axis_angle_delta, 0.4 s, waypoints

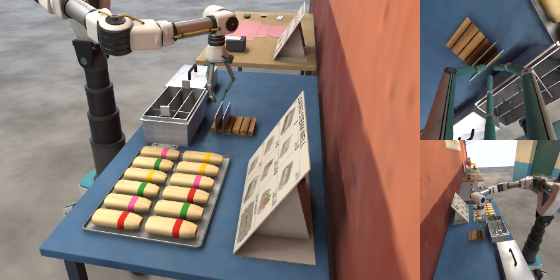R 570 -47 129, 0 0 -100, -91 -43 0, 21, tips 0 -17 199, 15 8 199, -15 8 199. Base. Camera 1038 -1284 689, -33 81 -49, 93 37 -1

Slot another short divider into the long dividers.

position: 2.9 2.1 -2.3; rotation: -0.01 -0.01 -1.00 15.2; thumb: 0.0 0.0 -0.1; index: 0.0 0.1 0.0; middle: 0.0 0.0 0.0
base: 0.0 0.0 0.0
